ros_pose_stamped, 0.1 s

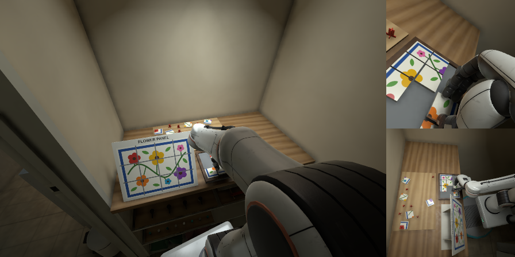R 384 -194 916, 5 -1 -100, -14 -99 0, 34, tips 21 39 176, 33 93 177, 9 96 178, -14 61 80, -31 59 72. Base. Camera 20 123 1517, 72 -30 -62, -39 -92 0
pose: {position: {x: 0.3841, y: -0.1943, z: 0.9157}, orientation: {x: 0.997, y: -0.071, z: 0.028, w: 0.004}}
gripper: {position: 0.0336}
thumb: {thumb_x: 0.0215, thumb_y: 0.0393, thumb_z: 0.1763}
index: {index_x: 0.0329, index_y: 0.0925, index_z: 0.1774}
middle: {middle_x: 0.0090, middle_y: 0.0958, middle_z: 0.1779}
ring: {ring_x: -0.0143, ring_y: 0.0614, ring_z: 0.0797}
little: {little_x: -0.0309, little_y: 0.0591, little_z: 0.0723}
base: {forward: 0.0000, left: 0.0000, turn_left: 0.000}

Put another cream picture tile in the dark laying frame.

pose: {position: {x: 0.3844, y: -0.1948, z: 0.9147}, orientation: {x: 0.997, y: -0.071, z: 0.028, w: 0.004}}
gripper: {position: 0.0187}
thumb: {thumb_x: 0.0221, thumb_y: 0.0453, thumb_z: 0.1752}
index: {index_x: 0.0332, index_y: 0.0926, index_z: 0.1772}
middle: {middle_x: 0.0088, middle_y: 0.0921, middle_z: 0.1767}
ring: {ring_x: -0.0147, ring_y: 0.0612, ring_z: 0.0797}
little: {little_x: -0.0303, little_y: 0.0591, little_z: 0.0724}
